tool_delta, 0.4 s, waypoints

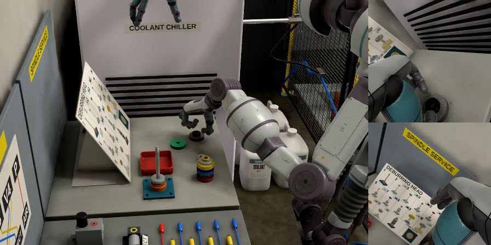R -92 577 1673, 0 100 0, -97 0 -24, 119, tips 21 -14 152, 30 130 154, 6 130 155. L 45 1002 1641, -3 100 2, 86 4 -50, 24, tips 24 -27 133, 25 -90 135, 8 -54 93. Camera 1033, 0 51 86, 100 0 0

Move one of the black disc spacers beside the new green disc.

R500500500 L500501521500500500499t500500500i500500500m500500501
